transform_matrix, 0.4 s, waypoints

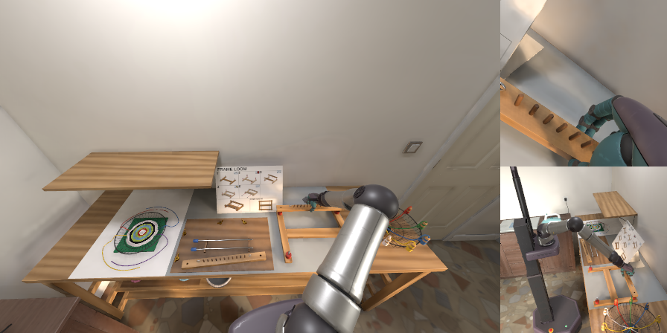R 608 -347 78, 2 -1 -100, 98 -18 2, 30, tips 15 24 124, 24 68 125, 7 69 125, -11 42 56, -22 41 51. Base. Camera 28 135 890, 78 -15 -60, -19 -98 0
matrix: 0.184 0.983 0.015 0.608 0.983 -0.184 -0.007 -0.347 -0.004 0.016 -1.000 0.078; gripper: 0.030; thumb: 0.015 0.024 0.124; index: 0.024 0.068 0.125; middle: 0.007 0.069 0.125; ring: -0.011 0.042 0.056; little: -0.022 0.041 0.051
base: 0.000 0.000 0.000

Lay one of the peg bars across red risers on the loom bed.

matrix: 0.184 0.983 0.015 0.609 0.983 -0.184 -0.007 -0.347 -0.004 0.016 -1.000 0.072; gripper: 0.015; thumb: 0.020 0.057 0.112; index: 0.022 0.051 0.120; middle: 0.006 0.052 0.119; ring: -0.011 0.043 0.056; little: -0.021 0.041 0.052
